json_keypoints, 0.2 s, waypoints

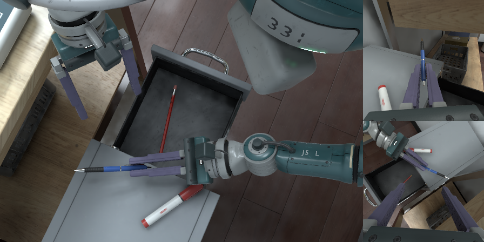R 280 -218 310, 35 27 -90, 78 -62 12, 80. L 352 -154 162, 44 -85 -29, -88 -47 3, 11. Camera 388 -40 965, -18 -9 -98, -40 91 -1
{"right": {"points": [237.8, -249.6, 417.7, 241.4, -186.7, 304.0, 319.2, -248.3, 316.3]}, "left": {"points": [299.4, -51.9, 197.5, 338.8, -160.9, 162.7, 366.1, -146.3, 161.7]}}

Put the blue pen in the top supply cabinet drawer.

{"right": {"points": [237.8, -250.0, 417.5, 241.5, -187.1, 303.7, 319.2, -248.8, 316.1]}, "left": {"points": [246.0, -44.3, 208.5, 285.1, -144.7, 154.7, 302.9, -135.3, 153.8]}}
